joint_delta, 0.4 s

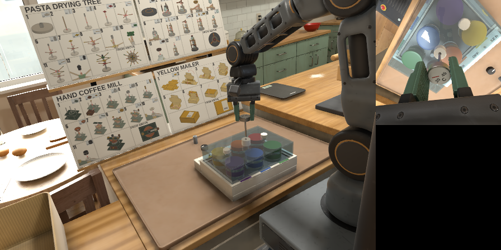R joints -6 3 117 8 67 -137, 396 55 219, -12 11 -99, 65 76 0, 33. Torso joints 506. Base. Camera -220 528 552, 83 -38 -41, -46 -88 -13

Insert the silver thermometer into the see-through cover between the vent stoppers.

R497507513491474505494 B500500500
